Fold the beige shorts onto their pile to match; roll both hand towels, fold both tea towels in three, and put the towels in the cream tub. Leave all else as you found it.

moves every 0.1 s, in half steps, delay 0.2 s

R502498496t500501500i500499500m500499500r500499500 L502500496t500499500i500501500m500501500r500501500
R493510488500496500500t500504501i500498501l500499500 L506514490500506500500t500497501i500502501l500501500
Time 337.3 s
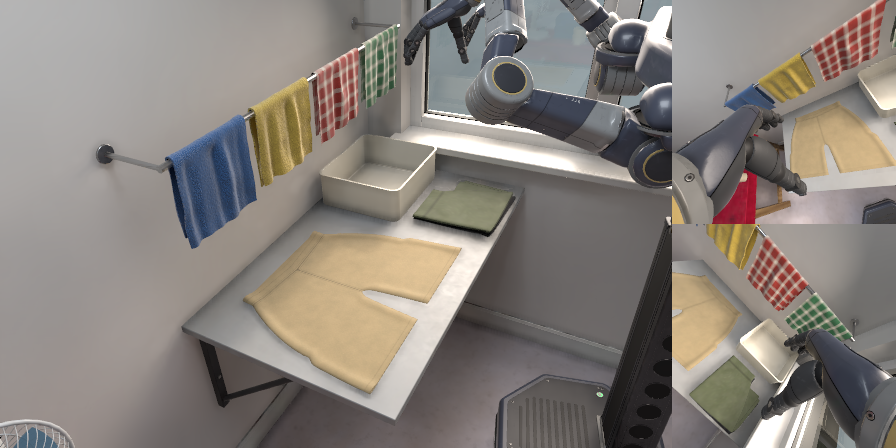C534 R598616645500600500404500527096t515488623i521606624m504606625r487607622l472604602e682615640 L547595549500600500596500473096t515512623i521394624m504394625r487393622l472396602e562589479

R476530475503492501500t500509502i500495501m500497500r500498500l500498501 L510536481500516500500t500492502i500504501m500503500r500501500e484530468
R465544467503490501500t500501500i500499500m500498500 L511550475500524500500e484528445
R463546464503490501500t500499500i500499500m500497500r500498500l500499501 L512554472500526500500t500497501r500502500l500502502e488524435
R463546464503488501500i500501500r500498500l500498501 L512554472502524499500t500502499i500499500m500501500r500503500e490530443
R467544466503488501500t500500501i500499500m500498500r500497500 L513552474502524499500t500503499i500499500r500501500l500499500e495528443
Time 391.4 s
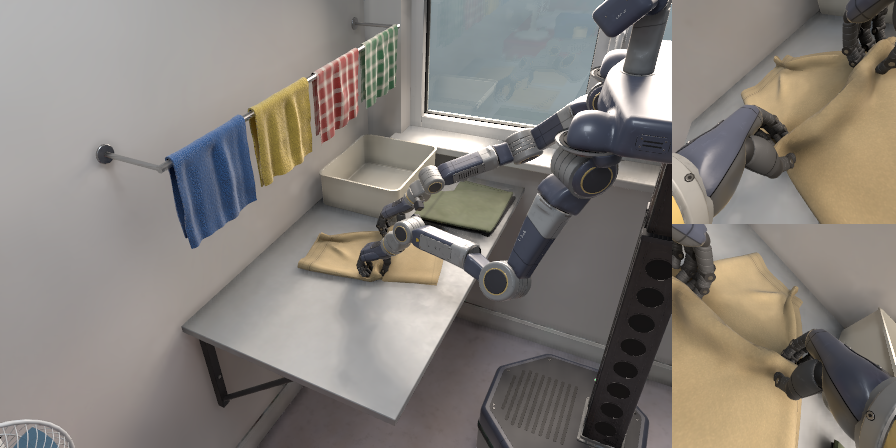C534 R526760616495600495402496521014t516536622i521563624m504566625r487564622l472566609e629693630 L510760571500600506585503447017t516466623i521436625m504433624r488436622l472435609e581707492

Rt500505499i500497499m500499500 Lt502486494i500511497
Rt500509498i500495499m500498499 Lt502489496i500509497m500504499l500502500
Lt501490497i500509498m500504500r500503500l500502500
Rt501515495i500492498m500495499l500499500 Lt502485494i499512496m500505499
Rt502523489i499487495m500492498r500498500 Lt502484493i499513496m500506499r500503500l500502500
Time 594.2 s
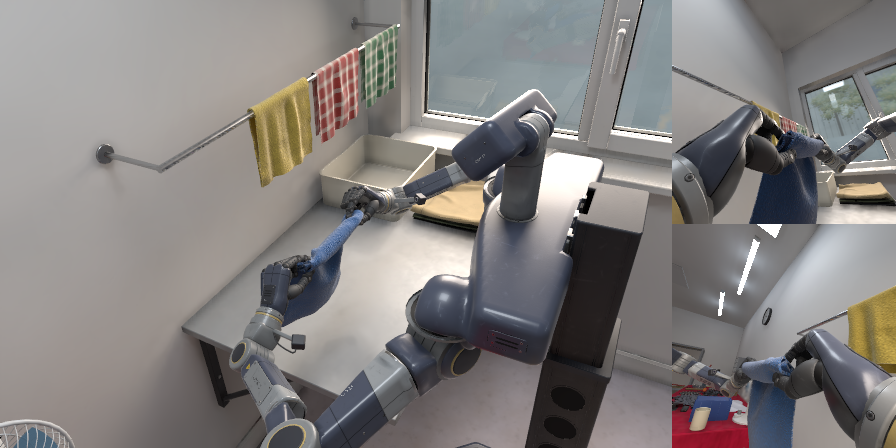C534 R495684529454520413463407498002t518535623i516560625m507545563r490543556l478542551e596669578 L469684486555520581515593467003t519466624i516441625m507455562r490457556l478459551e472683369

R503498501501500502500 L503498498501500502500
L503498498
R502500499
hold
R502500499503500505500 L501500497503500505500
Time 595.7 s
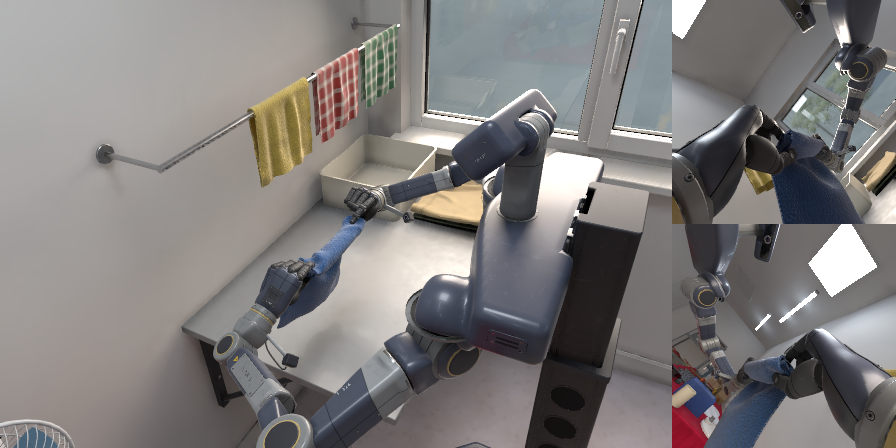C534 R495687529444519419519408465002t519535623i516560625m507545563r490543556l478542551e588678578 L470687485543519588460591500003t520465624i516441625m507455562r490457556l478459551e469689375

R503506498522500538500 L504508495521500536500
R505506497521500536500e488504500 L504508495522500538500
R505508497523500535500 L503506498522500538500
R503508498523500535500 L503506498521502536500
R503506498521500536500 L505508497521502536500e493492508
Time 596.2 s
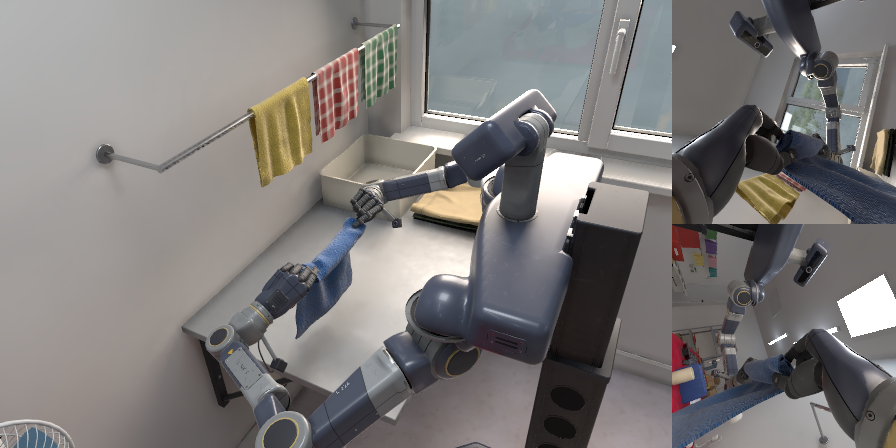C534 R496689528438514423549430448002t519536623i516560625m507545563r490543556l478542551e585680578 L470690485536515592430570516003t520465624i516441625m507455562r490457556l478459551e468691378

R503506498521500536500 L505506497521500536500
R505508497523500535500 L503506498521500536500
R505508497524500537500e498492501 L503508498521500536500
R503506498522500538500 L502508496521500536500
R503506498521500536500 L502508496521500536500
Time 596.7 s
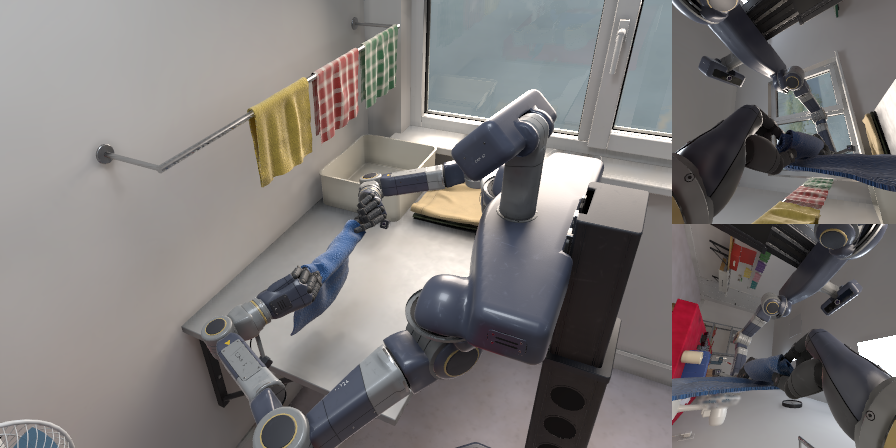C534 R496692528434508425568463436002t519536623i516560625m507545563r490543556l478542551e584681578 L471691485533508594411537528002t520465624i516441625m507455562r490457556l478459551e467690380

R503508498523500535500 L503506498522500538500
R503508498523500535500 L505506497522500538500
R503506498521500536500 L503508498521500536500
R503508498521500536500 L502508496521500536500
R503508498523500535500 L502508496521502536500
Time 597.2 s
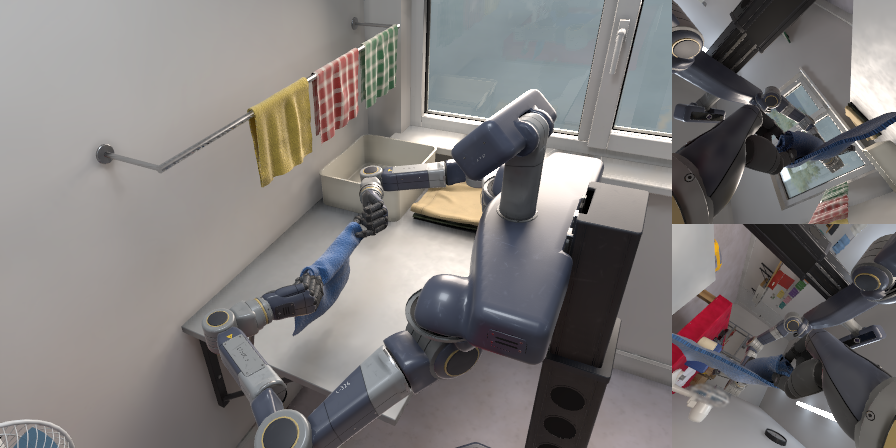C534 R496694528433499426574502433001t519536623i516560625m507545563r490543556l478542551e585681578 L471693485531499595405497531002t520465624i516441625m507455562r490457556l478459551e467691380

R503506498523500535500e510496501 L503506498521500536500e503496494
R503506498523500535500 L502506499521500536500
R503508498523500535500 L503508498521500536500
R502508499522500538500 L503508498521500536500
R502506499522500538500 L501506497522500538500
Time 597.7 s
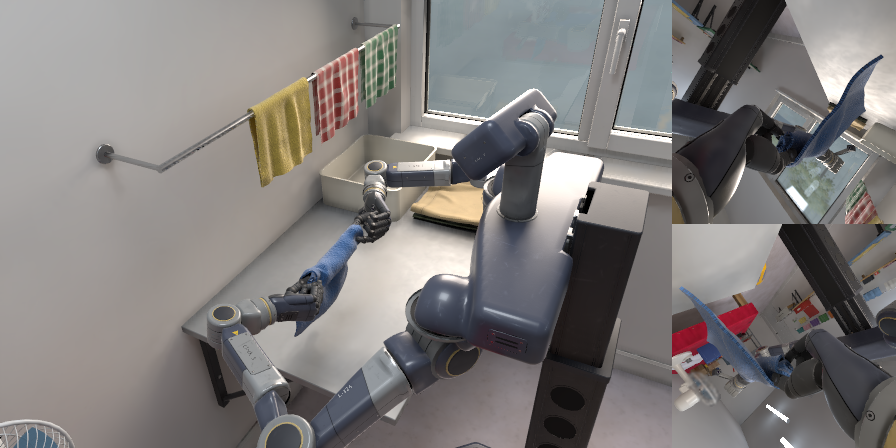C534 R497696528435491425566541437001t519536623i516560625m507545563r490543556l478542551e588682578 L471696484533491594413458527002t520465624i516441625m507455562r490457556l478459551e469691378

R503506498521500536500 L501506497522500538500
R503506498521500536500 L502508499521500536500
R502508499523502535500e519506496 L503508498521500536500
R502508499523502535500 L503506498521500536500
R503506498523500535500 L503506498521500536500
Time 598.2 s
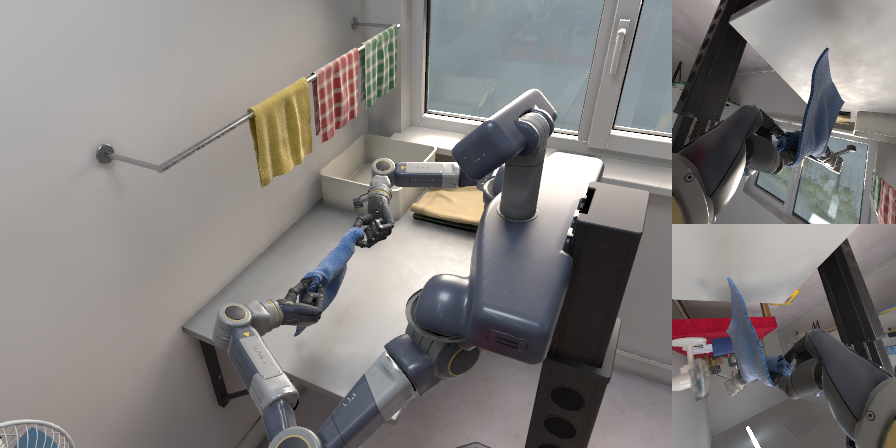C534 R497698527439484422545573449001t519536623i516560625m507545563r490543556l478542551e593686576 L472698484538484591434426515002t520465624i516441625m507455562r490457556l478459551e471694375

R502506499521500536500 L502506499523500535500
R502506499521500536500 L502506499523500535500
R502506499521500536500 L501506497521498536500e517512486
R502506499524500537500 L501506497522498538500
R503506501524502537500 L502506499522500538500
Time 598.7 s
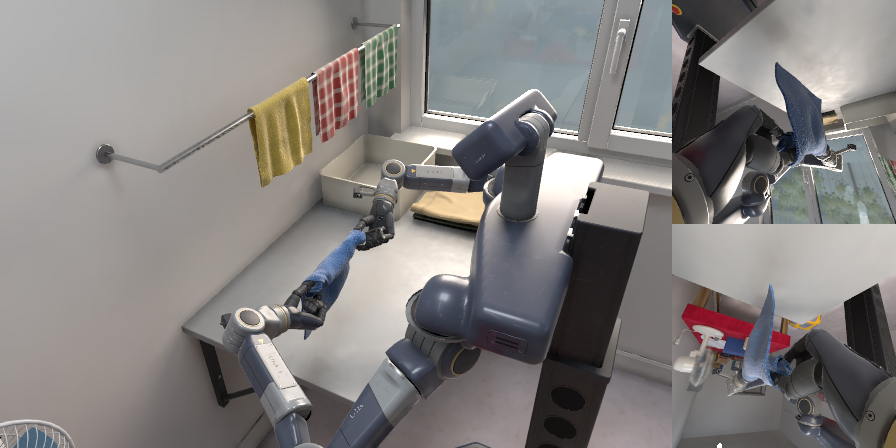C534 R498700527446480419515593467001t519536623i516560625m507545563r490543556l478542551e599690574 L472700484544480587464407497002t520465624i516441625m507455562r490457556l478459551e476699371

R503506498521502536500 L502506499521500536500
R503506498521500536500 L502506499521500536500
R502506499521500536500 L501506497521500536500
R502506499521500536500 L501506497521500536500
R502506499523500535500e518528480 L502506499521498536500
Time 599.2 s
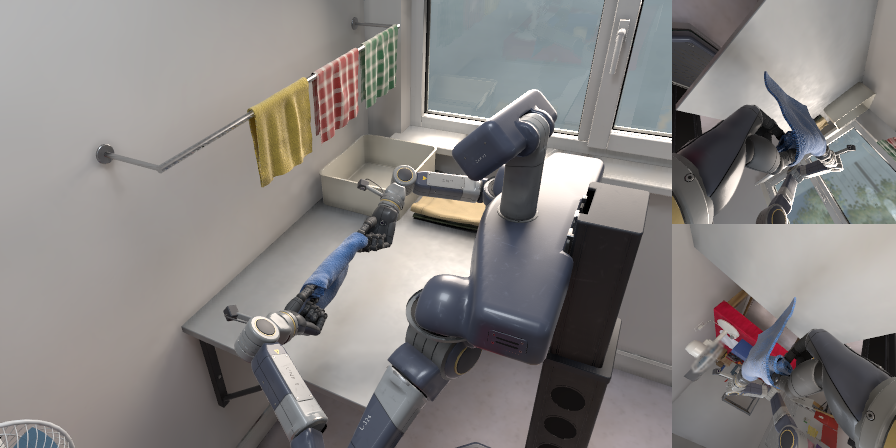C534 R498702527453479414480597487001t519536623i516560625m507545563r490543556l478542551e605698570 L472702484552479583499403476002t520465624i516441625m507455562r490457556l478459551e482705368

R502506499523502535500 L503506498523498535500
R502504499521502536500 L503506498523500535500
R502504499521500536500 L502506499521500536500
R502506499521500536500 L502506499521500536500
R502506499521502536500 L501504497522500538500
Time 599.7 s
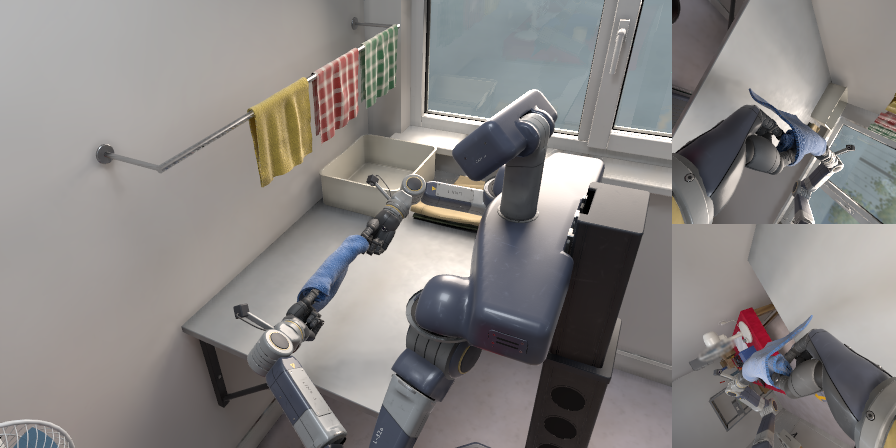C534 R498703527460482410447585506001t519536623i516560625m507545563r490543556l478542551e610707563 L473704484559482579531415457002t520465624i516441625m507455562r490457556l478459551e491714368

R503506498524500537500 L502504499522498538500
R503504498524500537500 L502504499521498536500
R502504499521500536500 L503504498521500536500
R502506499521500536500 L503506498521500536500
R503506498521502536500 L502506499523500535500
